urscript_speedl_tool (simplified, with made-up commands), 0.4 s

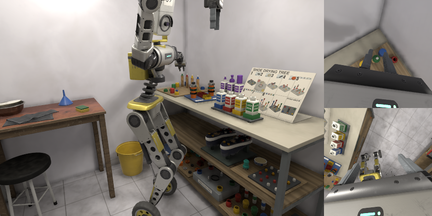R 228 -64 939, 0 100 0, -37 0 -93, 110. L 197 263 2169, 20 76 61, 95 0 -31, 30. Base. Camera 1231, -1 30 96, 100 4 0

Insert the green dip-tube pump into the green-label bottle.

right: speedl(in_tool([0.000, 0.000, 0.000, 0.00, 0.00, 0.00]), a=5)
right: rq_move(0)
left: speedl(in_tool([-0.002, 0.000, 0.006, 0.00, 0.00, 0.00]), a=5)
left: rq_move(186)
set_base([0.000, 0.000, 0.000])
